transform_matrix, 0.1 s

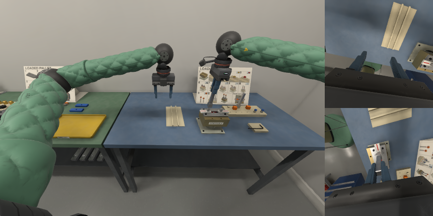R 703 -124 254, 0 0 -100, 98 21 0, 13. L 665 136 212, 0 0 -100, 23 -97 0, 68. Base. Camera 149 20 508, 79 19 -58, 23 -97 0
right matrix: -0.213 0.977 -0.002 0.703 0.977 0.213 -0.002 -0.124 -0.002 -0.003 -1.000 0.254; gripper: 0.013
left matrix: 0.973 0.231 -0.004 0.665 0.231 -0.973 0.002 0.136 -0.003 -0.003 -1.000 0.212; gripper: 0.068
base: 0.000 0.000 0.000

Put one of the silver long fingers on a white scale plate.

right matrix: -0.213 0.977 -0.001 0.703 0.977 0.213 -0.011 -0.124 -0.010 -0.004 -1.000 0.250; gripper: 0.000
left matrix: 0.973 0.231 -0.003 0.665 0.231 -0.973 0.002 0.136 -0.003 -0.003 -1.000 0.212
